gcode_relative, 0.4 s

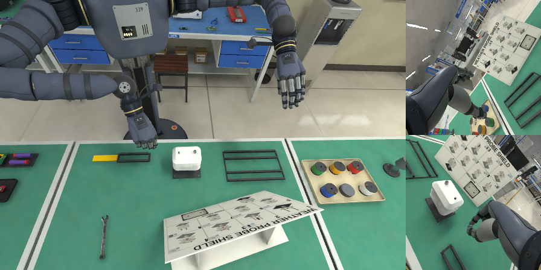R 495 -90 168, 0 0 -100, 99 12 0, 0, tips 15 36 125, 16 56 126, 6 45 63, -10 43 56, -22 42 51. L 610 347 346, 42 10 -90, -77 56 -30, 92, tips 15 6 124, 21 -101 125, 4 -100 126, -12 -101 122, -27 -97 106. Camera 901 -137 763, -50 32 -80, 45 89 8

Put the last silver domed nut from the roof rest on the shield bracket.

T1 G91 G1 X38.5 Y59.6 Z4.9
T2 G91 G1 X0.0 Y0.0 Z0.0 A0.0 B0.0 C0.0 S91.2
